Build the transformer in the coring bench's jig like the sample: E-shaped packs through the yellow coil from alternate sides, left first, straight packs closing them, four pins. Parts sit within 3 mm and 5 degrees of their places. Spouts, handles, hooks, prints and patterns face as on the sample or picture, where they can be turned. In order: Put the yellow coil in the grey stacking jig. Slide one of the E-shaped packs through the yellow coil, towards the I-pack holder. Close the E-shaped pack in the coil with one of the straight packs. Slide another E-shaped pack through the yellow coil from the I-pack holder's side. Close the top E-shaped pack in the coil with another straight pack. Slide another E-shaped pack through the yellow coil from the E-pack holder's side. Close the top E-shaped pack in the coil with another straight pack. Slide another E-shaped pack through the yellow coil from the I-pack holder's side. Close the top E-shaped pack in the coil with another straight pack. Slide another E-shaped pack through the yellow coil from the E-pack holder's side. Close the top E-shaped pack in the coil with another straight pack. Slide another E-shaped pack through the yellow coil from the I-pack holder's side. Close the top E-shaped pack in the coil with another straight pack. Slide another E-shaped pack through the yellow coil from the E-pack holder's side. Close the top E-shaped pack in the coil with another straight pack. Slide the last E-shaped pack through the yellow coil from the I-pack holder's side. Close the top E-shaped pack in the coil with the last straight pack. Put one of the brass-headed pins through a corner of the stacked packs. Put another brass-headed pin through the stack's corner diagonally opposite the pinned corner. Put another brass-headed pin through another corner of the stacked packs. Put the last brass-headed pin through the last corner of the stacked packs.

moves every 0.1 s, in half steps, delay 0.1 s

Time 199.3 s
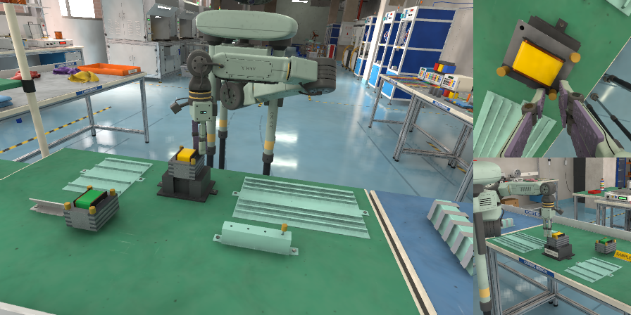C525 R480583446502600500470501595022e567529465

R507460493
R514456482
R531470458500498500500
R548488436500494500500
R562500421500488500500
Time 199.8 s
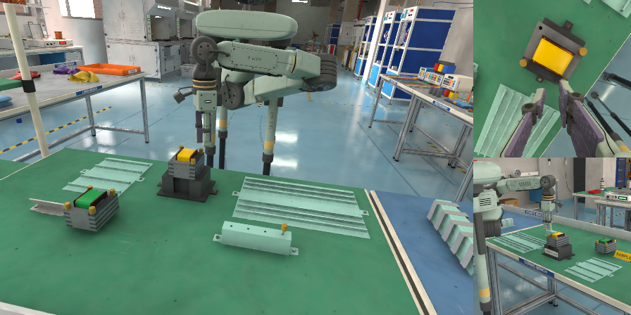C525 R488575436502600500467501595022e569528468

R569502414500484500500
R571506410500484500500
R569508411500484500500
R569508411498484501500
R570508408497484500500
